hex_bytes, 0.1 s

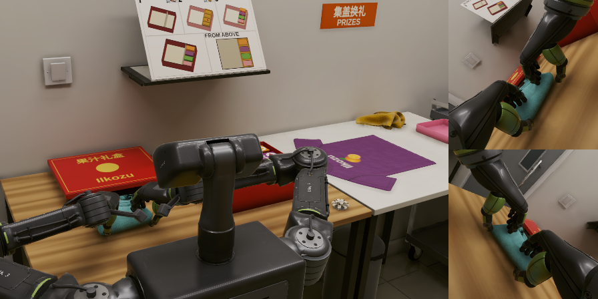R -189 696 1227, -29 91 30, -79 -41 46, 38, tips 14 20 124, 21 73 125, 4 73 126, -13 74 122, -28 75 109. L -272 694 1181, -12 90 41, -2 41 -91, 37, tips 15 -21 125, 21 -73 125, 4 -73 125, -13 -73 122, -28 -75 110. Base. Camera 731, 1 37 93, 100 -4 0

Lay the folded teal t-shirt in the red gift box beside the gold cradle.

7F280F81E8008008009AD8008008008008008008008008008008008008008008007FB80A8128008008009BD800800800800800800800800800800800800800800800800800800
